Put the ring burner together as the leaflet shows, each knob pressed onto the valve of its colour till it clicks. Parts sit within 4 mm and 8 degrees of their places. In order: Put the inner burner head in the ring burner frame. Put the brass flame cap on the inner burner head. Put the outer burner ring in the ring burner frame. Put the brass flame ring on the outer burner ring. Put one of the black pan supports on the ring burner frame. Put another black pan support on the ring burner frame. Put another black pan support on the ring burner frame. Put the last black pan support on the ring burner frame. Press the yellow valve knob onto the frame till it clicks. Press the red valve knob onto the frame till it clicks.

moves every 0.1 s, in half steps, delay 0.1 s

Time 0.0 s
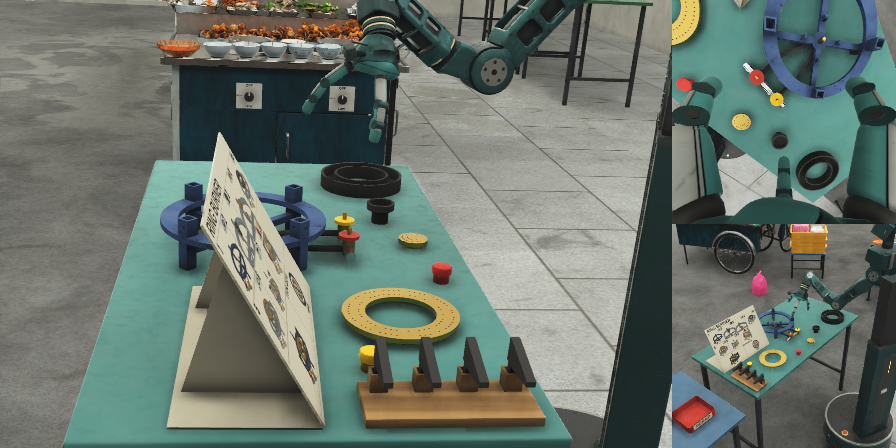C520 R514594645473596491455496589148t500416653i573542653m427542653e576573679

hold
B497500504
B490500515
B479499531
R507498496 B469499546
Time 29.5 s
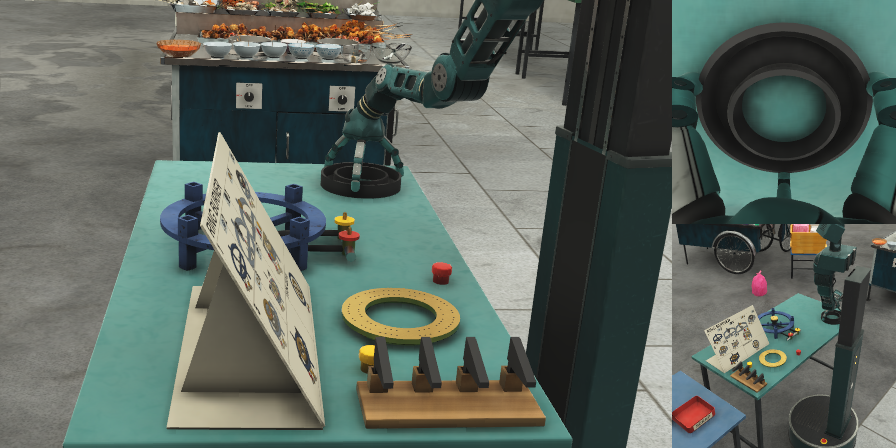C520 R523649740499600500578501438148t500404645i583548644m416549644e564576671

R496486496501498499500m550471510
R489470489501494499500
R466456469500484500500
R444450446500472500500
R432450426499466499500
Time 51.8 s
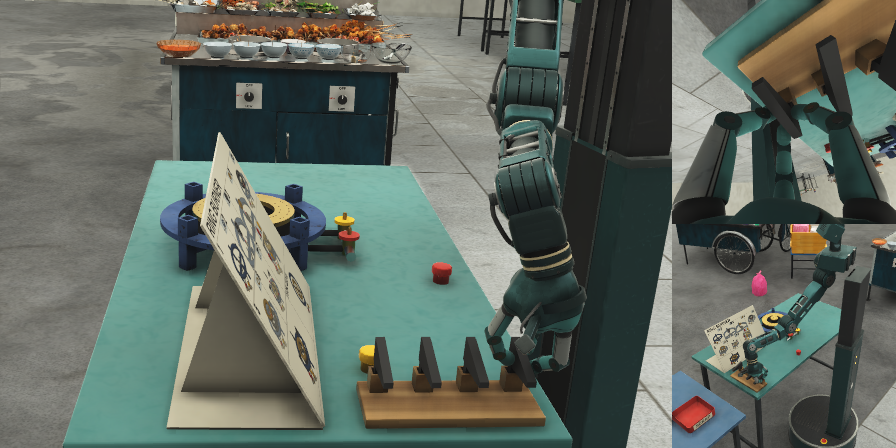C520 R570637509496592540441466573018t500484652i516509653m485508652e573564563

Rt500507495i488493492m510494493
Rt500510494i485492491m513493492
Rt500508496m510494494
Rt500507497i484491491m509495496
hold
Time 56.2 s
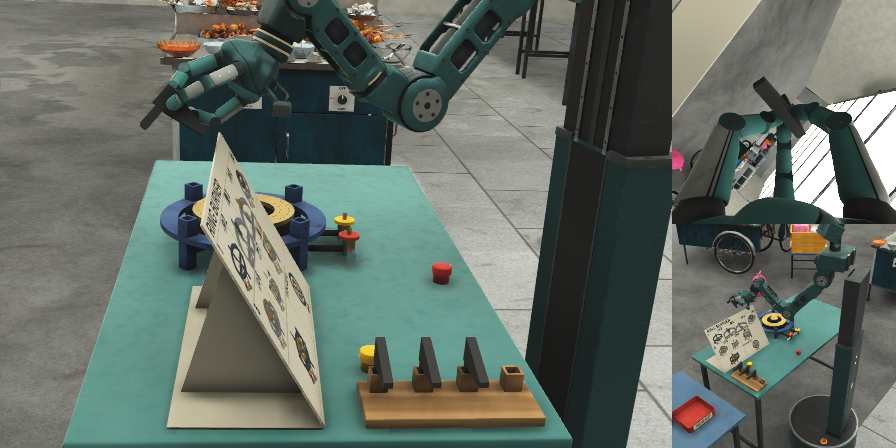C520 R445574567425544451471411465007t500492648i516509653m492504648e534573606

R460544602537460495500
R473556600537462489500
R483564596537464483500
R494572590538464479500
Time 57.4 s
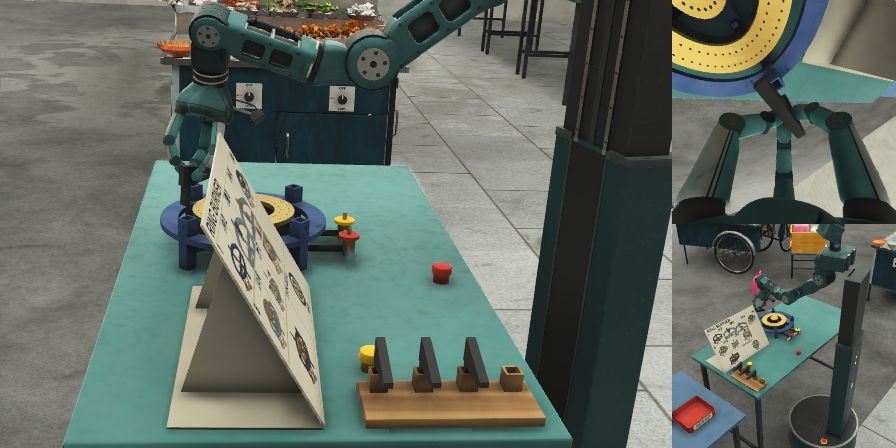C520 R446613613484593467488465407007t500492648i516509653m492504648e519562621

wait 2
R500498500500500500500
hold
R500498500
R499502499499502499500
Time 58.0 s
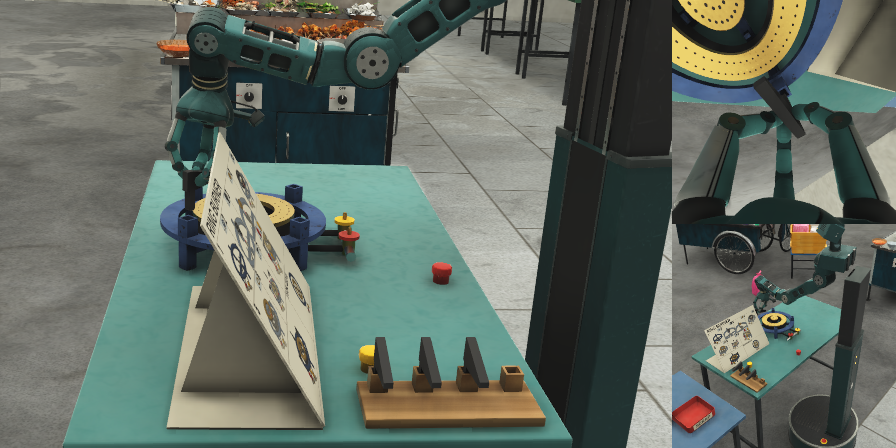C520 R446614613485594468488466407007t500492648i516509653m492504648e518561620

R496512493496502496500
R496520493496504496500
R497522497
R499520499
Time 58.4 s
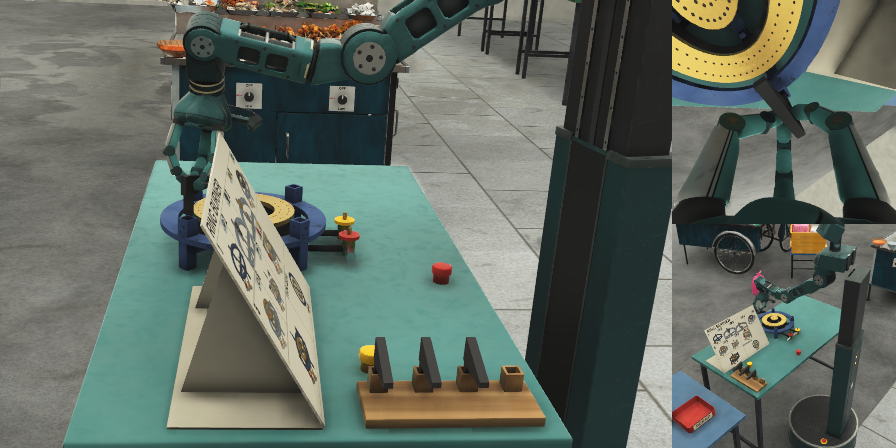C520 R446618612487593466485464408007t500492648i516509653m492504648e517559620

R500522500
R503524500
R503526500
R500522500
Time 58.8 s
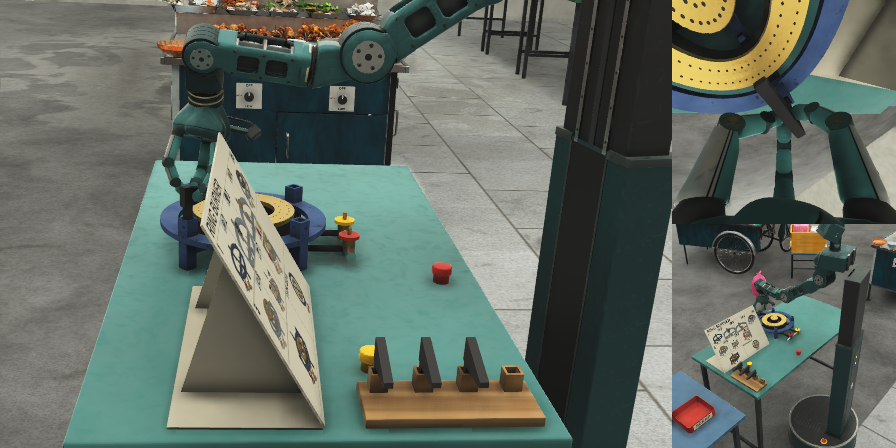C520 R446623612486593466485464408007t500492648i516509653m492504648e517560620

R500514500
R500508500
hold
hold
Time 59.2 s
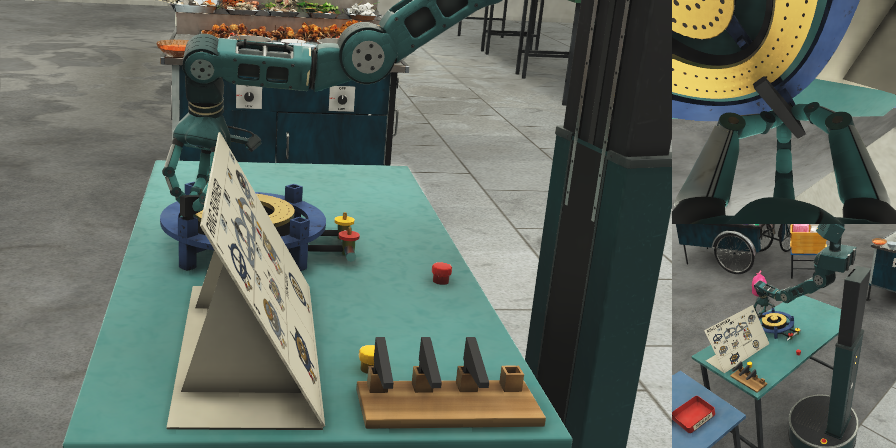C520 R446625612486593466485464408007t500492648i516509653m493504648e517559620

hold
hold
hold
Rt500507496i478487486m512493492
Rt500502499i484491491m506496496
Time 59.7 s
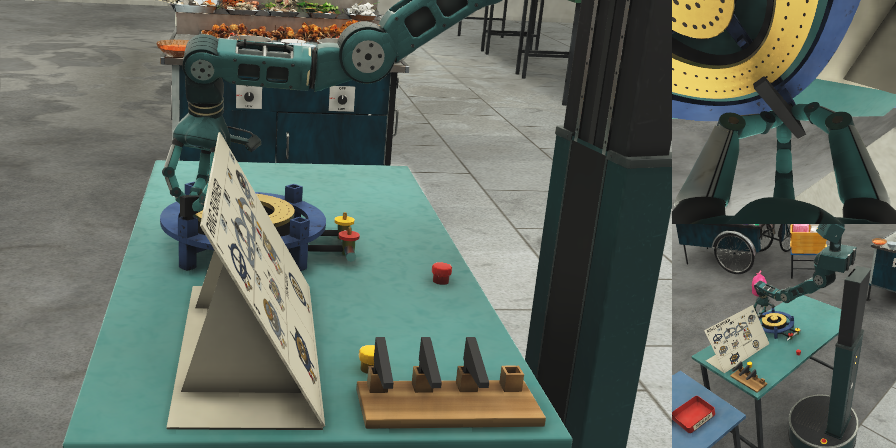C520 R446625612486593466485464408007t500492648i516509653m493504648e517559620

Rt500492502i495497496m495503501
Rt500485504i504502499m487507504
Rt500484504i505503500m486508505
Rt500487503m487508504
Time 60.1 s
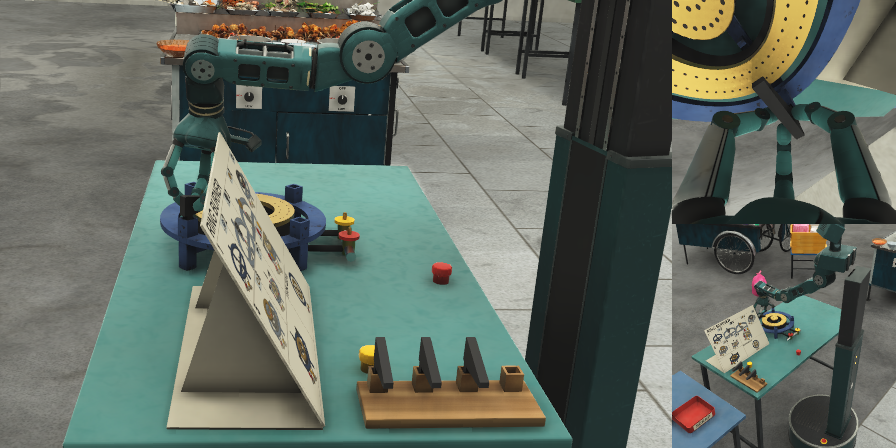C520 R446625612486593466485464408025t500479652i519511652m483510651e517559620

Rt500496501m495503502
Rm499501500
Rt500502500
hold
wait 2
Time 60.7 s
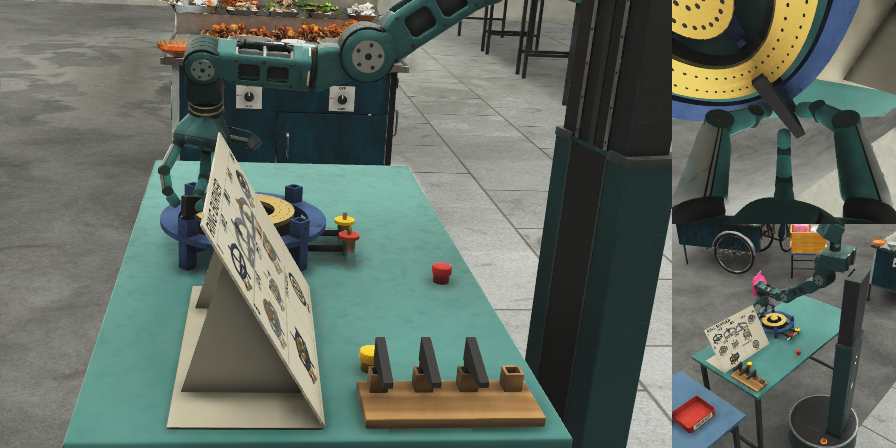C520 R446625612486593466485464408033t500476653i521512652m478513652e517559620

hold
hold
R500502500
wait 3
R500480500t500496500i503502500m497502500
R500458500499500501500
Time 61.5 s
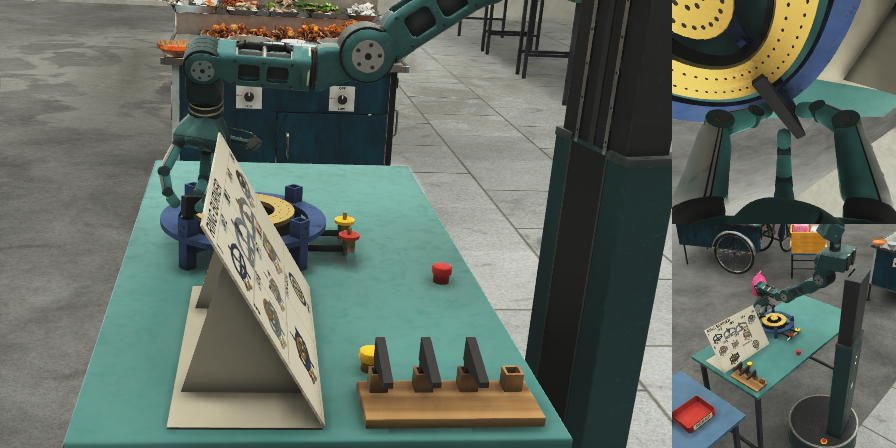C520 R446624612486593466485464408034t500475653i522513652m478513652e517559620

R497430494490502507500
R497408489480504514500
R500392480467504524500
R506390472457502531500
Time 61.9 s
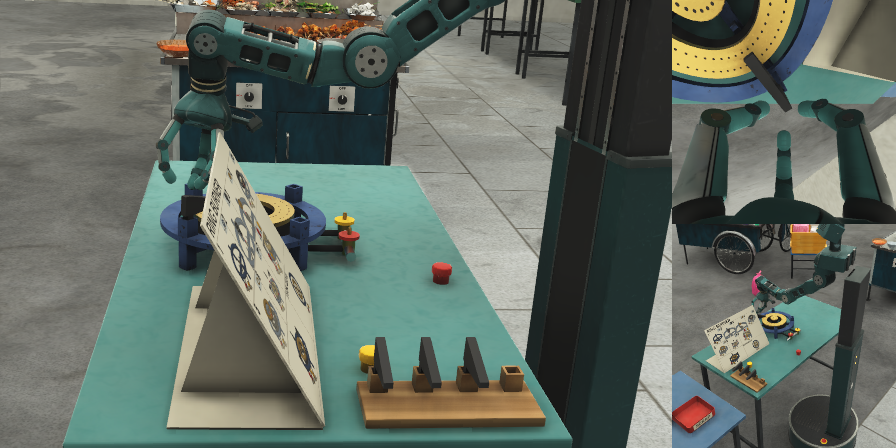C520 R445606610476586455487452413040t500472653i524514652m475514653e520564623

R516394465452502537500
R527398459450500538500
R544404451450500535500
R558412439452502531500
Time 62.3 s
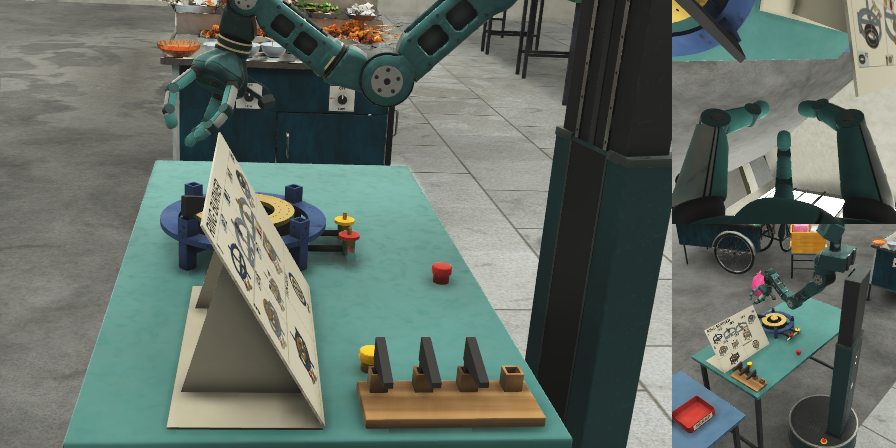C520 R450584601457558431503425434040t500472653i524514652m475514653e530573627

R572432428452504520500
R580454416453506507500
R581482406458510491500
R580506401462512479500
